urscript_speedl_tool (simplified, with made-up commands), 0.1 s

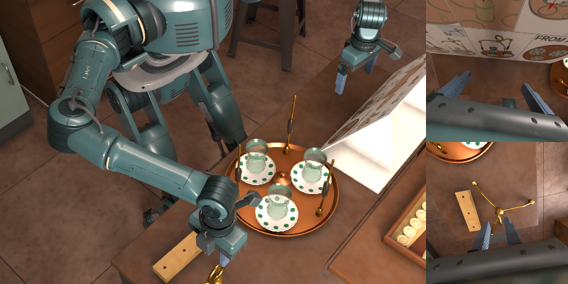R 1 978 519, -1 100 0, 75 1 -67, 30. L 372 988 1046, 0 100 1, -77 1 -64, 110. Base. Camera 1119, -1 77 64, 100 1 0

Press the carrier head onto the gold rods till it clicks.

right: speedl(in_tool([-0.021, 0.013, 0.015, 0.00, 0.00, 0.00]), a=5)
right: rq_move(185)
left: speedl(in_tool([0.000, 0.000, 0.000, 0.00, 0.00, 0.00]), a=5)
left: rq_move(0)
set_base([0.000, 0.000, 0.00])
